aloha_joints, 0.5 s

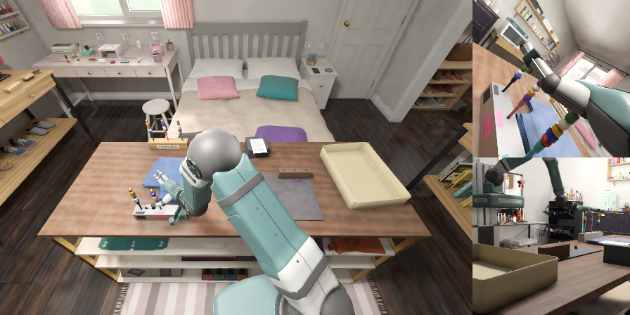R joints -36 49 116 -49 1, 526 368 951, 38 27 -88, 72 51 47, 90, tips 117 43 38, 27 142 98, 4 153 102. Torso joints 725. Base. Head -8 47. Camera -7 162 1680, 69 -10 -71, -14 -99 0
[-0.628, 0.847, 2.025, -0.850, 0.012, 0.94, 0.117, 0.043, 0.038, 0.027, 0.142, 0.098, 0.004, 0.153, 0.102, 0.725, 0.000, 0.000, 0.000, -0.140, 0.812]

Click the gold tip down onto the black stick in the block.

[-0.653, 0.782, 2.003, -0.765, 0.010, 0.93, 0.118, 0.043, 0.038, 0.027, 0.142, 0.098, 0.004, 0.153, 0.102, 0.725, 0.000, 0.000, 0.000, -0.140, 0.812]
